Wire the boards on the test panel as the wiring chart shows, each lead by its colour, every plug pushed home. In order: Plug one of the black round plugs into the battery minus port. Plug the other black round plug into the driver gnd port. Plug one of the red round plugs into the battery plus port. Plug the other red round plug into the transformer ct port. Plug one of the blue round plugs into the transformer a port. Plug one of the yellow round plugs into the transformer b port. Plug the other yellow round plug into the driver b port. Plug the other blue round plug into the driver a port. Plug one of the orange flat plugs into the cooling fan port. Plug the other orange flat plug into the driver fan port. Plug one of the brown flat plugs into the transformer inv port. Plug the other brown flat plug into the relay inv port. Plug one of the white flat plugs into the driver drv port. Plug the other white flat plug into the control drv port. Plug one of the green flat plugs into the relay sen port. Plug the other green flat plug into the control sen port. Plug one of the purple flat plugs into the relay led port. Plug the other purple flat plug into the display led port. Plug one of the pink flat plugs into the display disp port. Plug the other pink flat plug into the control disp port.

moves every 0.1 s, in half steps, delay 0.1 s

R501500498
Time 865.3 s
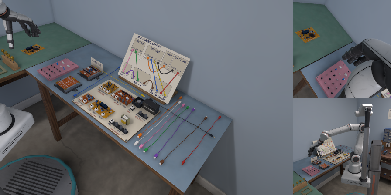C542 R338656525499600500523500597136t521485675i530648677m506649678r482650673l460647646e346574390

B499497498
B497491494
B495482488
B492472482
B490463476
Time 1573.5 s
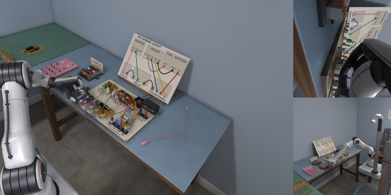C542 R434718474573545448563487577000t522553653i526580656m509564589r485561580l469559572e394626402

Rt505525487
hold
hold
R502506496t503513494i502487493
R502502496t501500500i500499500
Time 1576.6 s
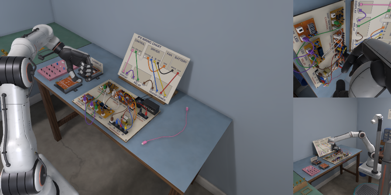C542 R442675462546552429557544569008t524546655i525588656m509561605r486557594l469556584e410607383

R562498452477502529500
R562498452480500529500
R563498451482498532500
R563498451486498534500
R565498450488500536500
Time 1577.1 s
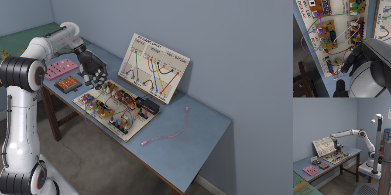C542 R456675450533550420542568560008t524546655i525588656m509561605r486557594l469556584e417605379

R566498449491498536500
R568498447493498536500
R567500446498496535500
R570502446502496537500
R571502448505496537500
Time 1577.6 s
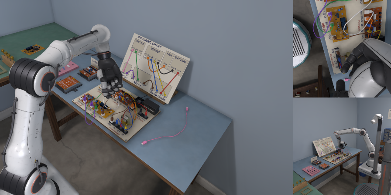C542 R473676436518553417513582556008t524546655i525588656m509561605r486557594l469556584e428603374

R575504450508496535500
R576508451512496534500
R577512453516496533500
R579514454520494530500
R577514458521492526500
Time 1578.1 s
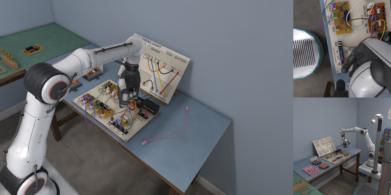C542 R495679423500567426481573566008t524546655i525588656m509561605r486557594l469556584e442604369

R578514457526492525500
R577516455527492524500
R577516455531492519500
R574522458531492516500
R568532463533492515500
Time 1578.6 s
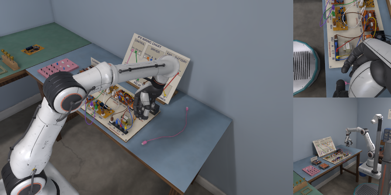C542 R515685413490584446462547580008t524546655i525588656m509561605r486557594l469556584e455608364

R562546468533490515500
R545558476530488514500
R531566485530486514500
R521574491531486516500
R513574494530488514500
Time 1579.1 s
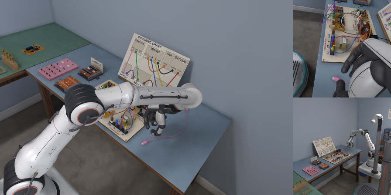C542 R527702409481594472448515584008t524546655i525588656m509561605r486557594l469556584e469616360

R510580497524490511500
R507574499519494508500
R504544499
R502512499504500499500
hold
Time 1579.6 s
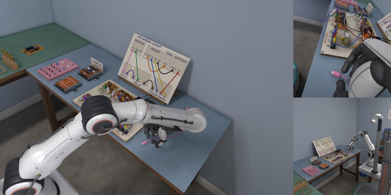C542 R529717409475596484443499582008t524546655i525588656m509561605r486557594l469556584e477623360

hold
hold
R497498500
R490506503500498500500
R476518512497494500500
R470528517497492500500
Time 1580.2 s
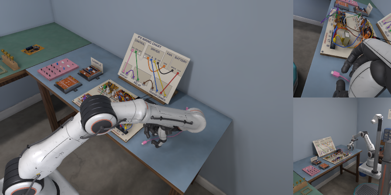C542 R528718410476596484442499582008t524545655i525588656m509561605r486557594l469556584e476623361

R471530515500494500500
R482526507
R490524503500498500500
R496522501
R497520500
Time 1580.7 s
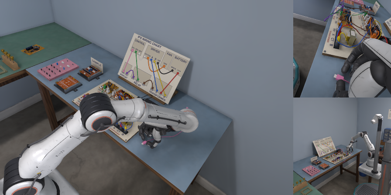C542 R523725413477596482439500579008t524546655i525588656m509561605r486557594l469556584e476623363

R499512498
hold
hold
R497504500t500504501i500496501
hold
Ri500496501
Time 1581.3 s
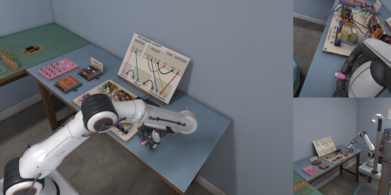C542 R523728413477596482439500579007t525546654i525588656m509561605r486557594l469556584e477624363

Rt499503500i500495500
hold
Rt499502500i500495500
Rt499500499i500498499r500500499
Rt500505497i501494497m500500497r500501496l501500497
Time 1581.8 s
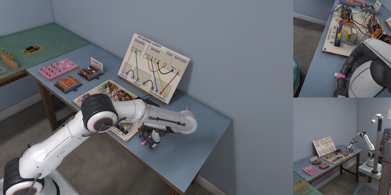C542 R523728413477596482439500579000t525551654i526582656m509561605r486557594l469556584e477624363

Rt501510495i502490494m500499495r500500496l501501496
R497504497t501511496i502490495r500500496
Rt501512496i502489495m500500495r500500496l501501496
Rm500500495r500500496
R497504497r500501496l500501497
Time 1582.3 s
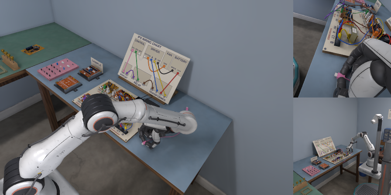C542 R523728413477596482439500579000t525551653i526581655m509561600r486557589l470557580e477624363

Rm500500496r500501496l500501497
Rm500500496r500501496l500501497
hold
Rm500501497r499501497l500501497
hold
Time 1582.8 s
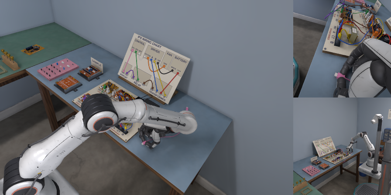C542 R523728413477596482439500579000t525552653i526581656m509561593r486558583l470559575e477624363

hold
R499486498m500502498r500502499
R497472500
R497452500
R497438500t501507497i502492496m500501499r499502499
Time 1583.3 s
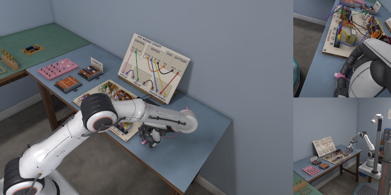C542 R523725413477596482439500579000t525552654i526581656m509563589r486560580l469559573e476623363

R500420503500504497500t501503499i501495498l500500499
R502408506499508496500t501505498i501494497
R505404509500516490500t501504499i501495498
R504410512500524484500t501505498i501494497
R506414513499530483500t501507497i501493496
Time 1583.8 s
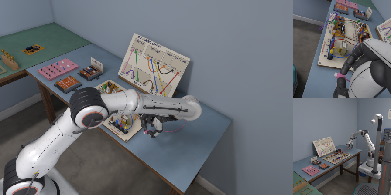C542 R524704415480597484444503583000t525551654i526581656m509564589r485562579l468559572e468615360

R509414514500530482500t501508496i501491495
R509414514500530482500t501510496i502490495
R509412514502530480500t501511495i502489494
R510412515501530479500
R510412515501530479500t501512495i502488494
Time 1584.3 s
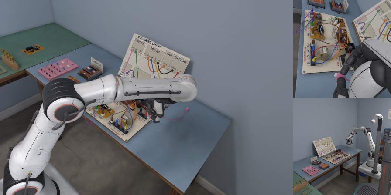C542 R527679419494599488474510596000t525552654i526581656m509564589r485562579l468559572e450603353

R509414514499530480500
R509414514499530480500
R510412515501530479500
R510412515501530479500
R509416514502530480500
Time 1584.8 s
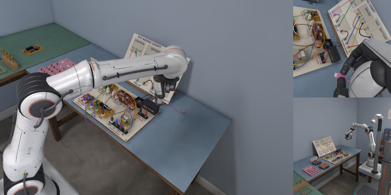C542 R531657423507599487502513599000t525552654i526581656m509564589r485562579l468559572e441599350

R509420514500528482500
R509426514499524483500
R507434515499522483500
R506440511500522484500
R505444509501520486500
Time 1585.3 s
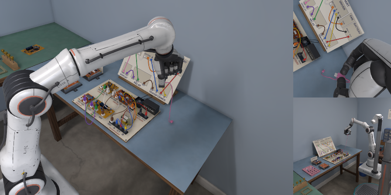C542 R534635428519597483531510594000t525552654i526581656m509564589r485562579l468559572e434597350

R505448509500518487500
R505450509500516487500
R505452509500516487500
R505452506498516488500
R505452509500516490500
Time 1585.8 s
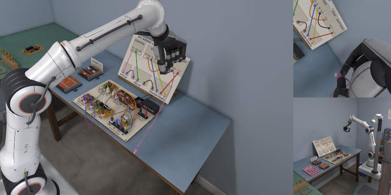C542 R536623430526594480547506588000t525552654i526581656m509564589r485562579l468559572e434597351

R505452509501516489500
R506450508500518487500
R505448506498518488500
R505448509498518488500
R505452509500516487500
